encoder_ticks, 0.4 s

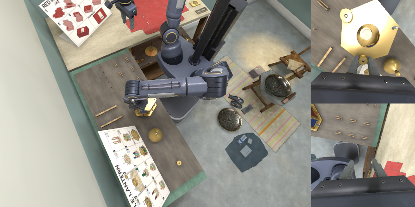R joints 35 -20 19 103 -13 90 -17, 265 -341 304, 0 0 -100, 0 -100 0, 52. L joints -13 50 26 69 -38 79 -114, 534 5 147, 0 0 -100, -36 93 0, 25. Torso joints 477. Base. Camera 662 223 908, -27 -20 -94, -70 71 5
2444,1820,2263,3225,1905,3068,1852,52,1902,2620,2347,2834,1618,2945,751,25,477,0,0,2048

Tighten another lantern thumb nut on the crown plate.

2444,1819,2262,3226,1905,3067,1852,52,1941,2637,2425,2837,1562,2968,428,40,477,0,0,2048
